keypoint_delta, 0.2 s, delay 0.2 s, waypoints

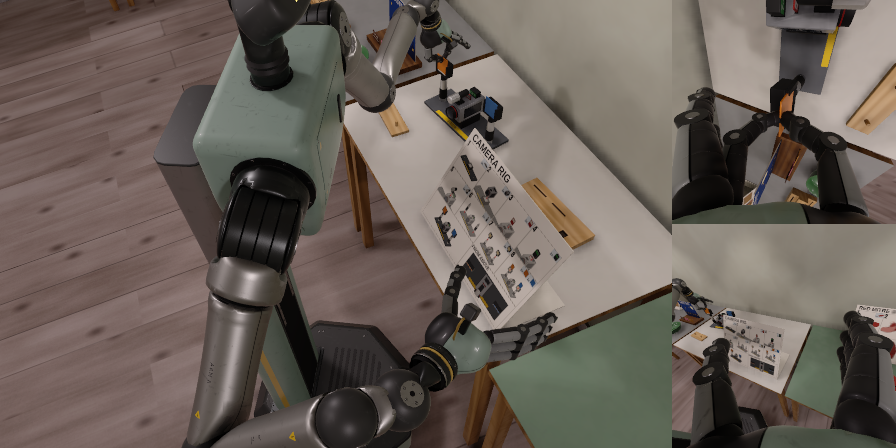R 160 772 426, 68 23 70, 72 0 -69, 126, tips 0 -75 145, 23 74 147, 0 74 147, -23 74 147. L 204 1116 1475, 24 95 18, -83 30 -46, 0, tips 0 4 143, 23 -82 144, 0 -8 145, -23 -86 142. Base. Camera 2082, -9 79 61, 99 11 0

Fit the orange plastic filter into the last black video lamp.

R500500500499500499499500499 L500506501496502497504499502t500474482i500500500m500542468r500499500 B500501500
